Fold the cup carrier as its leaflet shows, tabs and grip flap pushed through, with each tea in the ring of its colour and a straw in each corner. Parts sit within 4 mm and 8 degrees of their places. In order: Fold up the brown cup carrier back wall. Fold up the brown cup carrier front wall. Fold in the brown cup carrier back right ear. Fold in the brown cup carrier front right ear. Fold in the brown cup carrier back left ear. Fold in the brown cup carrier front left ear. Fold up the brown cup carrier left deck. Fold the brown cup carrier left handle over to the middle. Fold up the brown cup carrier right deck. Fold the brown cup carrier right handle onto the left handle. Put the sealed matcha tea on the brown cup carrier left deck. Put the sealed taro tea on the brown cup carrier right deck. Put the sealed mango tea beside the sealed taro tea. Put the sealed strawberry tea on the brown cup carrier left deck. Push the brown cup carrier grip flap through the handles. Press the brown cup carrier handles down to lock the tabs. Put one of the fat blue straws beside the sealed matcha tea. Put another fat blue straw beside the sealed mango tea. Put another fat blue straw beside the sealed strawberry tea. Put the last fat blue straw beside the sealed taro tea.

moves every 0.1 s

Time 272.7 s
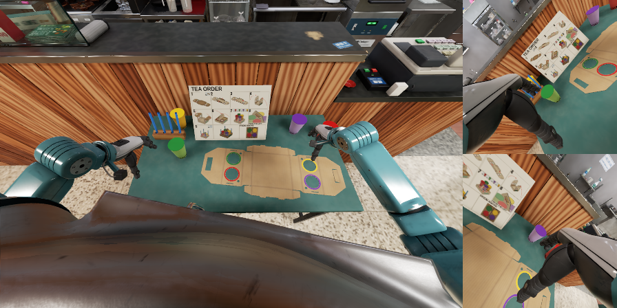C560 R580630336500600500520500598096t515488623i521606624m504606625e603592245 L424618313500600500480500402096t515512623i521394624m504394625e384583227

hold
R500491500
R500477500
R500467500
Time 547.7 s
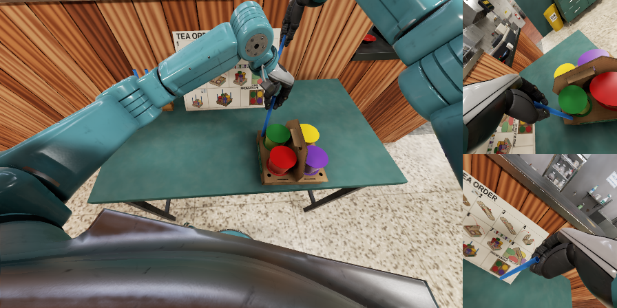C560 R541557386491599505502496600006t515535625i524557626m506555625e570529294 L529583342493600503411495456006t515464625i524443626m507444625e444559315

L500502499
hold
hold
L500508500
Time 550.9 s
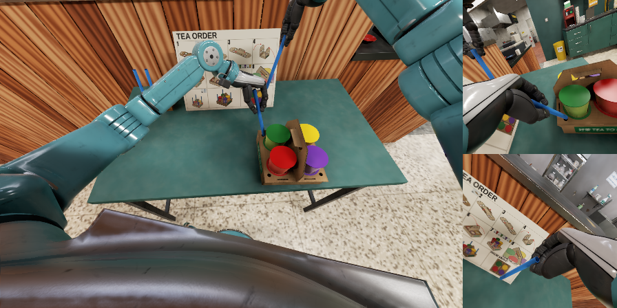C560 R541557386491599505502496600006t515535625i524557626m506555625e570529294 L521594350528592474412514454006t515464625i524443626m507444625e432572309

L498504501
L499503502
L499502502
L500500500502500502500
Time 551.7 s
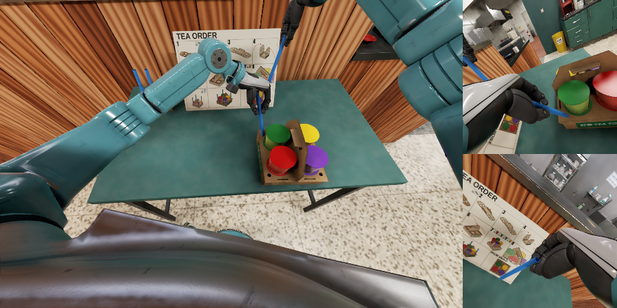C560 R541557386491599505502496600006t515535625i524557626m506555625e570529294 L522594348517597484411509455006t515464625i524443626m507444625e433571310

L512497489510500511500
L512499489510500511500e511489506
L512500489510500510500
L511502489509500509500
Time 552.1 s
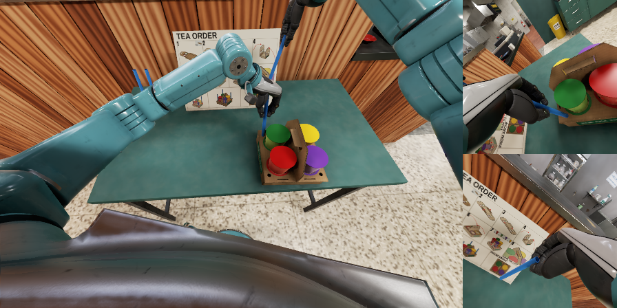C560 R541557386491599505503496600006t515535625i524557626m506555625e570529294 L527594344502600499410502456006t515464625i524443625m507444625e438567312

L510503490507500508500
L506504494505500505500
L503505497
hold
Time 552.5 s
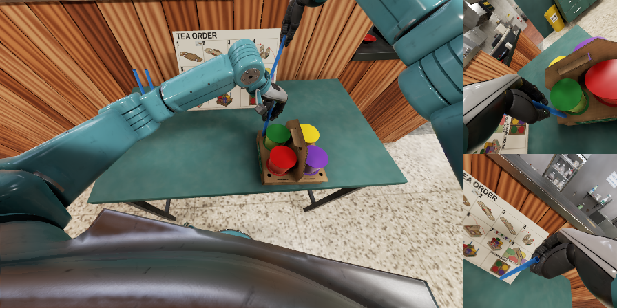C560 R541557386491599505502496600006t515535625i524557626m506555625e570529294 L529596342496600505410499456006t515464625i524443626m507444625e441566312

hold
hold
L500507500
L500514500
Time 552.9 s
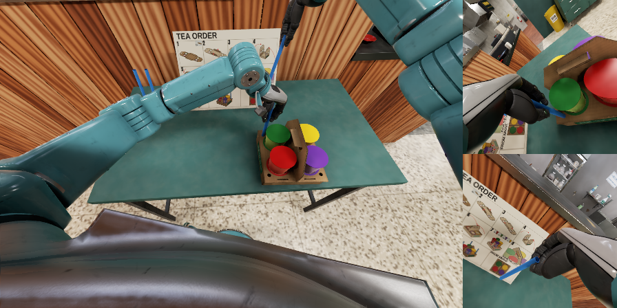C560 R541557386491599505502496600006t515535625i524557626m506555625e570529294 L529598342496600505410499456006t515464625i524443626m507444625e441567312

L500515500
L500511500
L500506500
hold
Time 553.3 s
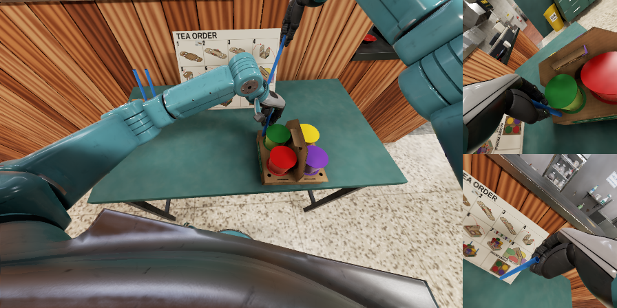C560 R541557386491599505502496600006t515535625i524557626m506555625e570529294 L529601342496600505410499456006t515464625i524443626m507444625e441569311

hold
R516500495 Lt500499500
R533500490499499501500
R547500486498499501500 Lt500501500i500499500m500499500
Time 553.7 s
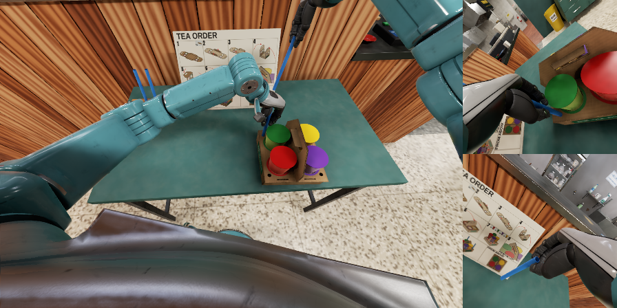C560 R550557384490599504502496600006t515535625i524557626m506555625e576530292 L529601342496600505410499456006t515464625i524443626m507444625e441569311

R550501485498499501500 Lt500501500i500498500m500498500
R551500484498499502500e539503485 Lt500502500i500497500m500497500
R552500484498499502500 Lt500503500i500497500m500497500
R553502483497499501500 L501500500t500506500i500495500m500494500
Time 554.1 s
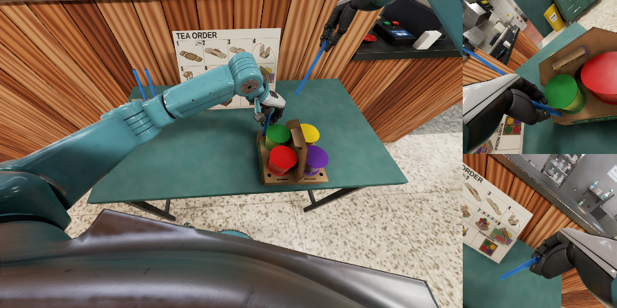C560 R569557377489599502501498600006t515535625i524557626m506555625e593532286 L529601342496600505410499456011t515466625i524440625m507441625e441569311

R550505481496498502500 Lt500510499i500490500m500490500
R545512476495497503500 L501500501t500514499i500486500m500486500
R539520472493496504500 L502498501m500489500
R527530468491496506500 L502487500
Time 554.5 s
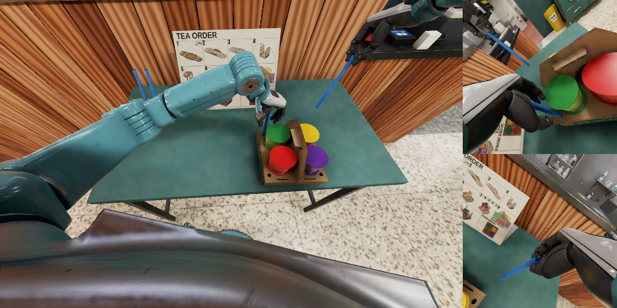C560 R590563365484598492496507600006t515535625i524557626m506555625e605536278 L530600342496600505410499456039t515480624i524426626m507426625e442569311

R515535467490495507500 L501475500
R505535470490495507500e515516484 L500468500
R499530476491495505500 L500467500
R498518486494497503500 L500468500
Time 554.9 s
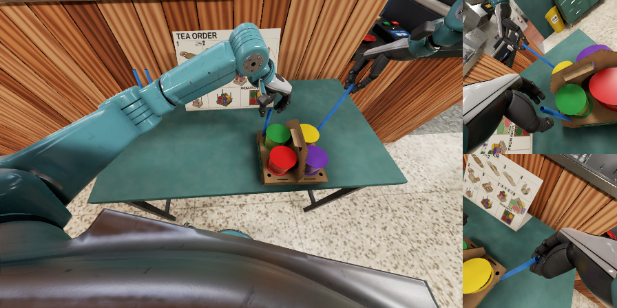C560 R591577353476595478488519597006t515535625i524557626m506555625e612543271 L530587342496600505410499456042t515482624i524425625m507425625e443563313

L500471500
R500500500 L499481500
hold
L500500500
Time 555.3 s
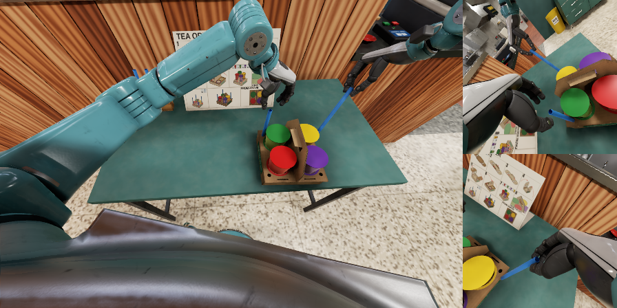C560 R591578353476594477487520597006t515535625i524557626m506555625e612544271 L530581342496600505410499456042t515482624i524425625m507425625e444559315

hold
hold
hold
R494503504499500502500
R488506508498500503500
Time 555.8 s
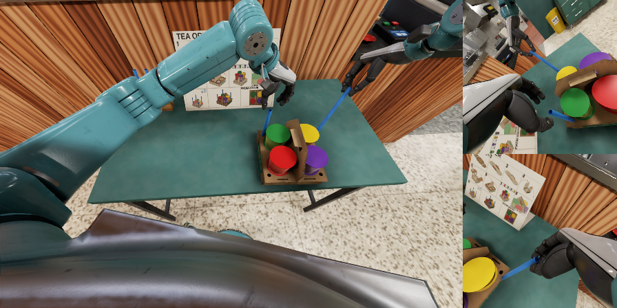C560 R590578354474594476487521597006t515535625i524557626m506555625e611544272 L530581342496600505410499456042t515482624i524425625m507425625e444559315

R488508508498500503500
R492508506
R496505504500501501500
hold
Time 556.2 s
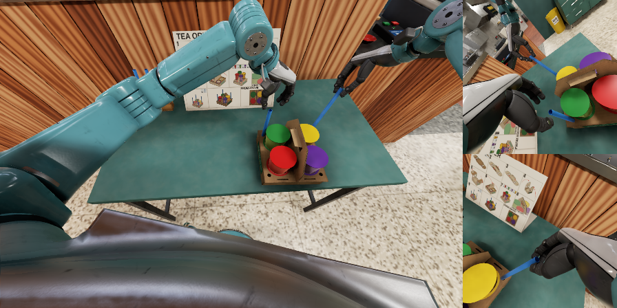C560 R587581356472593475487522597006t515535625i524557626m506555625e608545275 L530581342496600505410499456042t515482624i524425625m507425625e444559315

R500500500
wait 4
R501501500
R501502500
R502503501
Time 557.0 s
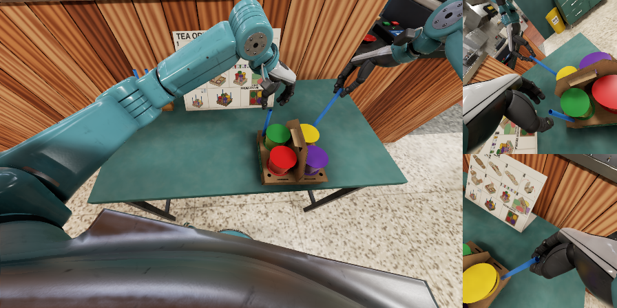C560 R587581356472593475487522597006t515535625i524557626m506555625e608546274 L530581342496600505410499456042t515482624i524425625m507425625e444559315

R502503502
hold
R499500499502499498500
R496498496504500496500
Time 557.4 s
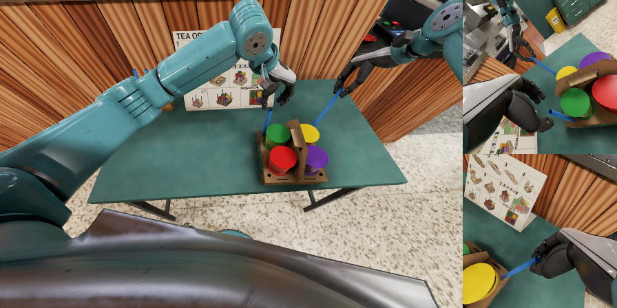C560 R587582356473593476487521597006t515535625i524557626m506555625e608546274 L530581342496600505410499456042t515482624i524425625m507425625e444559315

R491495491507500493500
R488493486509500491500
R485493484510500490500
R484496483510500490500
